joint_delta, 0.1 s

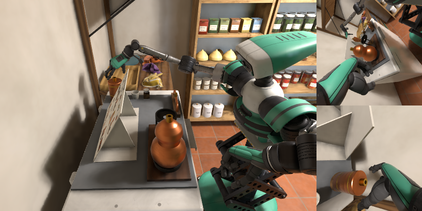R joints 101 43 -52 45 -114 69 133, 730 -462 1044, 25 -39 -89, 84 54 0, 96, tips 15 -12 123, 24 106 124, 6 106 125, -10 41 66, -22 39 60. L joints 75 107 -37 110 136 -79 -78, 402 385 1092, 42 5 -91, -13 99 0, 22, tips 15 -28 124, 24 -65 125, 7 -65 125, -10 -40 66, -21 -39 60. Torso joints 179. Base. Camera 654 693 1564, -13 -82 -55, -99 16 0

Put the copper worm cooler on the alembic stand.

R496499500500500496500500t500500501i500500500m500500500r500500500l500500500 L500500500500500500500499t500500500i500500500r500500500l500500500 B500500500
